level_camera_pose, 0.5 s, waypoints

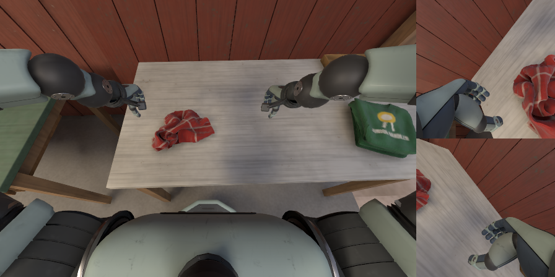R 205 420 338, 1 100 0, -2 0 100, 45, tips 13 11 105, 18 68 105, 3 68 105, -11 68 102. L -227 417 339, 0 100 1, 2 1 -100, 45, tips 13 -11 104, 18 -68 105, 3 -68 105, -11 -68 102. Base. Head 0 62. Camera 1412, 0 88 47, 100 0 0
R551605334501600500498500600045t500500500i500500500m500500500r500500500 L443604335500600501502501400045t500500500i500500500m500500500r500500500 B500500500 E500500

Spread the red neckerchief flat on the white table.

R551605334500600500498500600045 B496551511
